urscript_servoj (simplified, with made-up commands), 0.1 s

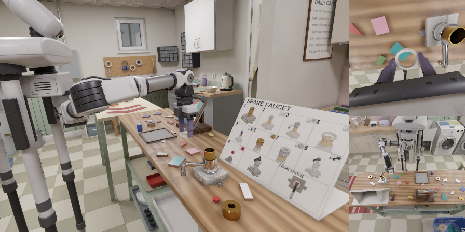R joints 74 107 -84 105 -72 92 17, 690 -153 150, 0 0 -100, 28 -96 0, 52. Torso joints 623. Base. Camera 465 -913 439, 22 94 -26, 97 -24 -6
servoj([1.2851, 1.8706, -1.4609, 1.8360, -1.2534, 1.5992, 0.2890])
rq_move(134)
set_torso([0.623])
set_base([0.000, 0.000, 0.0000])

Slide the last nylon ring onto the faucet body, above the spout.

servoj([1.2797, 1.8619, -1.4822, 1.6682, -1.2750, 1.6298, 0.1534])
rq_move(157)
